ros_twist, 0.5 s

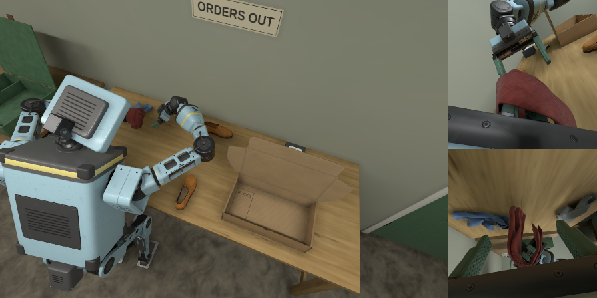R 546 -148 165, -1 72 -70, -100 -6 -5, 100. L 543 -43 178, 3 -100 0, -71 -2 -70, 10. Base. Camera -269 -641 1071, 60 6 -79, 19 -98 6

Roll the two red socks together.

right_twist: {linear: {x: 0.002, y: 0.048, z: -0.072}, angular: {x: 0.56, y: 0.07, z: -0.20}}
right_gripper: {position: 0.100}
left_twist: {linear: {x: 0.000, y: 0.000, z: 0.000}, angular: {x: 0.00, y: 0.00, z: 0.00}}
left_gripper: {position: 0.010}
cmd_vel: {linear: {x: 0.000, y: 0.000}, angular: {z: 0.000}}
